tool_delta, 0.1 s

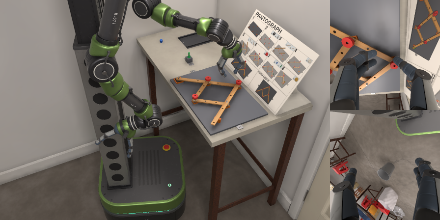R -264 1151 992, -52 84 -14, 85 52 -1, 126, tips 0 -75 146, 12 74 147, -12 74 147. L 256 986 1286, 1 100 -1, 98 0 20, 36, tips 0 27 145, 12 -26 147, -12 -26 147. Base. Camera 1869, -3 69 73, 100 4 0

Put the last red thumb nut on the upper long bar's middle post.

R500499500500500500500 L558446499499499488501t500500500i500501500m500500500 B500500500
